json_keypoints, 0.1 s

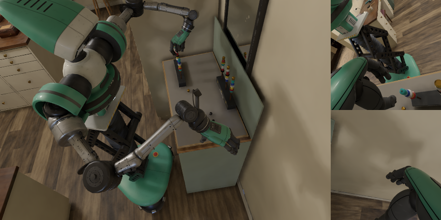R 575 -164 1161, 0 -1 -100, 100 0 0, 96, tips 15 -12 123, 21 106 124, 4 106 125, -13 107 122, -28 104 102. L 296 456 1087, 0 -1 -100, 77 64 -1, 34, tips 16 -22 125, 24 -71 126, 6 -71 125, -10 -40 66, -21 -39 59. Base. Camera 570 -550 1865, -25 57 -78, 96 23 -14
{"right": {"points": [574.8, -163.0, 1281.3, 517.1, -164.1, 1161.1, 633.1, -164.1, 1161.4], "thumb": [15.0, -12.0, 123.1], "index": [21.1, 105.6, 124.2], "middle": [3.9, 106.3, 125.3], "ring": [-12.5, 106.7, 121.6], "little": [-28.2, 104.4, 102.2]}, "left": {"points": [295.8, 457.2, 1206.6, 316.3, 472.8, 1086.3, 274.9, 438.4, 1086.9], "thumb": [15.5, -22.5, 124.7], "index": [23.9, -71.1, 125.9], "middle": [6.1, -71.4, 125.5], "ring": [-9.6, -40.0, 66.0], "little": [-21.3, -39.2, 59.4]}, "base": [0.0, 0.0, 0.000]}

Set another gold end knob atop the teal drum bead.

{"right": {"points": [578.1, -172.5, 1278.4, 520.0, -172.5, 1158.4, 636.0, -172.5, 1158.3]}, "left": {"points": [298.9, 448.0, 1209.5, 319.2, 464.9, 1089.3, 277.5, 430.3, 1089.7], "thumb": [15.4, -22.6, 124.7], "index": [23.9, -71.2, 125.9], "middle": [6.1, -71.3, 125.5], "ring": [-9.7, -40.0, 66.2], "little": [-21.1, -39.2, 59.5]}, "base": [15.0, -41.9, 0.001]}
